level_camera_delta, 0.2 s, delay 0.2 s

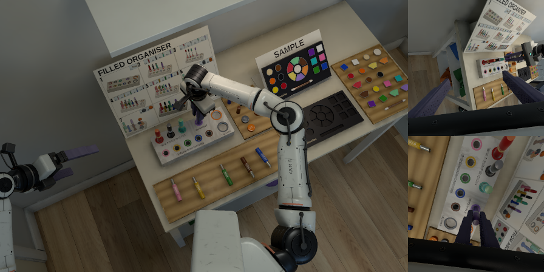R -29 1184 570, 0 100 1, -62 -1 78, 17. L -373 1022 342, 46 74 49, 71 -64 30, 128. Base. Camera 1284, -1 92 38, 100 1 0

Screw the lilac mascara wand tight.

R502511500499590500483 L500500502500500500500
